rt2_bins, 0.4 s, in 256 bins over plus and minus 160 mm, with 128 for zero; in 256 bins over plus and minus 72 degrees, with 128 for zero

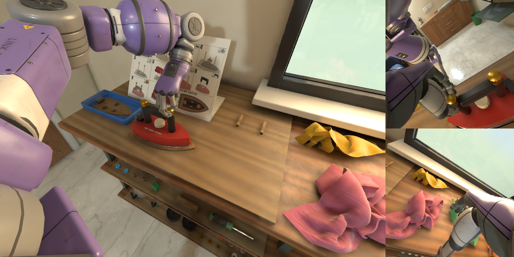R 462 -202 218, 0 0 -100, 100 0 0, 96, tips 15 -12 123, 21 106 124, 4 106 125, -13 107 122. L 445 382 148, 0 0 -100, 96 27 0, 19, tips 15 -27 124, 24 -61 126, 6 -61 125, -10 -43 56. Base. Head 41 43. Camera 174 54 460, 55 48 -68, 65 -76 0

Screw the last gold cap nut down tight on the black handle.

0 128 128 128 128 128 128 0 128 128 128 128 128 128 128 128 128 128 128 128 128 128 128 128 128 129 172 128 134 128 128 119 128 128 121 128 128 129 130 128 128 128 128 128
